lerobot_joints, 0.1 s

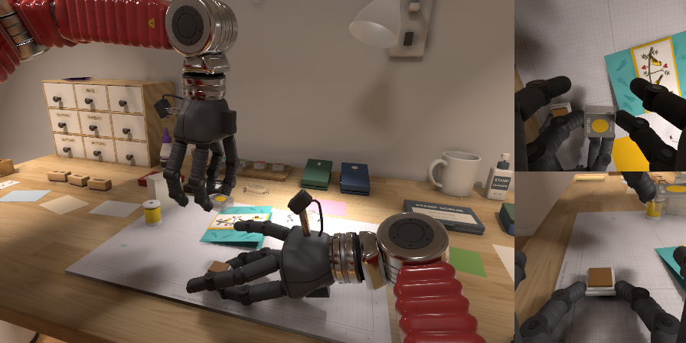R joints 77 -6 -54 65 116 -86 19, 454 225 39, -68 68 -27, 71 70 0, 126, tips 18 -74 147, 18 74 147, -18 21 150, -18 -21 150. L joints -13 122 45 119 -64 88 82, 459 317 109, 0 6 -100, 83 55 3, 52, tips 18 34 146, 18 -34 146, -18 -22 150, -18 22 150. Torso joints 178. Camera 318 -121 305, 44 83 -33, 89 -46 2
{"right_j1.pos": 77.0, "right_j2.pos": -6.0, "right_j3.pos": -53.6, "right_j4.pos": 65.3, "right_j5.pos": 116.2, "right_j6.pos": -86.2, "right_j7.pos": 18.7, "right_grip.pos": 100, "right_thumb_x.pos": 18.4, "right_thumb_y.pos": -74.2, "right_thumb_z.pos": 146.5, "right_index_x.pos": 18.4, "right_index_y.pos": 73.7, "right_index_z.pos": 146.7, "right_middle_x.pos": -18.4, "right_middle_y.pos": 21.0, "right_middle_z.pos": 149.6, "right_ring_x.pos": -18.4, "right_ring_y.pos": -21.4, "right_ring_z.pos": 149.6, "left_j1.pos": -13.0, "left_j2.pos": 122.1, "left_j3.pos": 45.5, "left_j4.pos": 119.5, "left_j5.pos": -63.6, "left_j6.pos": 87.5, "left_j7.pos": 82.1, "left_grip.pos": 41, "left_thumb_x.pos": 18.4, "left_thumb_y.pos": 33.7, "left_thumb_z.pos": 146.5, "left_index_x.pos": 18.4, "left_index_y.pos": -34.1, "left_index_z.pos": 146.4, "left_middle_x.pos": -18.4, "left_middle_y.pos": -21.5, "left_middle_z.pos": 149.5, "left_ring_x.pos": -18.4, "left_ring_y.pos": 21.6, "left_ring_z.pos": 149.5, "t1.pos": 177.9}

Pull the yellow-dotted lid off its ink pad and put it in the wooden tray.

{"right_j1.pos": 77.9, "right_j2.pos": -5.9, "right_j3.pos": -54.3, "right_j4.pos": 65.8, "right_j5.pos": 115.3, "right_j6.pos": -86.2, "right_j7.pos": 19.7, "right_grip.pos": 100, "right_thumb_x.pos": 18.4, "right_thumb_y.pos": -73.8, "right_thumb_z.pos": 146.7, "right_index_x.pos": 18.4, "right_index_y.pos": 73.6, "right_index_z.pos": 146.7, "right_middle_x.pos": -18.4, "right_middle_y.pos": 8.6, "right_middle_z.pos": 146.2, "right_ring_x.pos": -18.4, "right_ring_y.pos": -9.9, "right_ring_z.pos": 146.7, "left_j1.pos": -14.7, "left_j2.pos": 122.7, "left_j3.pos": 44.6, "left_j4.pos": 113.8, "left_j5.pos": -67.8, "left_j6.pos": 89.5, "left_j7.pos": 67.7, "left_grip.pos": 41, "left_thumb_x.pos": 18.4, "left_thumb_y.pos": 33.6, "left_thumb_z.pos": 146.9, "left_index_x.pos": 18.4, "left_index_y.pos": -33.5, "left_index_z.pos": 146.9, "left_middle_x.pos": -18.4, "left_middle_y.pos": -9.9, "left_middle_z.pos": 146.3, "left_ring_x.pos": -18.4, "left_ring_y.pos": 9.9, "left_ring_z.pos": 146.4, "t1.pos": 177.8}
